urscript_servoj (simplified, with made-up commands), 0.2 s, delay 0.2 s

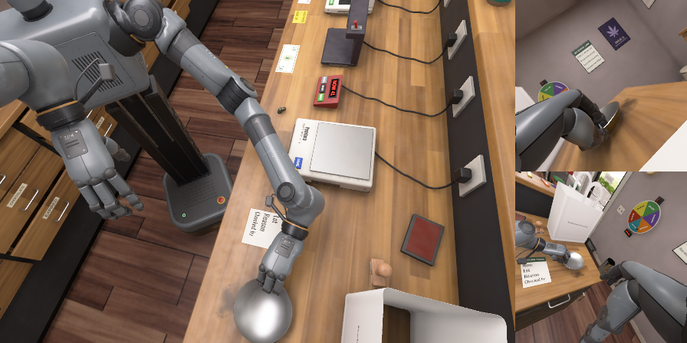R joints 99 36 -60 94 -112 97 -105, 497 89 296, 0 0 -100, 100 0 0, 96, tips 17 -13 122, 29 106 124, 6 107 125, -18 107 121. L joints 36 35 -8 61 98 -53 -68, 732 258 24, 38 -41 -83, -55 62 -56, 0, tips 17 -39 123, 24 -55 124, 6 -53 123, -13 -52 121. Torso joints 745. Camera 799 300 706, -47 5 -88, 35 93 -13
right: servoj([1.7225, 0.6287, -1.0552, 1.6469, -1.9520, 1.6872, -1.8274])
right: rq_move(0)
right: set_thumb([0.017, -0.013, 0.122])
right: set_index([0.029, 0.106, 0.124])
right: set_middle([0.006, 0.107, 0.125])
right: set_ring([-0.018, 0.107, 0.121])
left: servoj([0.6225, 0.6167, -0.1438, 1.0642, 1.7105, -0.9331, -1.1798])
left: rq_move(255)
left: set_thumb([0.017, -0.039, 0.123])
left: set_index([0.024, -0.055, 0.124])
left: set_middle([0.006, -0.053, 0.123])
left: set_ring([-0.013, -0.052, 0.121])
set_torso([0.745])

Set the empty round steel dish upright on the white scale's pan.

right: servoj([1.7226, 0.6289, -1.0551, 1.6478, -1.9519, 1.6876, -1.8268])
left: servoj([0.6203, 0.6253, -0.1451, 1.0855, 1.7052, -0.9330, -1.1568])
left: rq_move(254)
left: set_thumb([0.020, -0.059, 0.115])
left: set_index([0.023, -0.043, 0.119])
left: set_middle([0.006, -0.050, 0.122])
left: set_ring([-0.013, -0.048, 0.119])
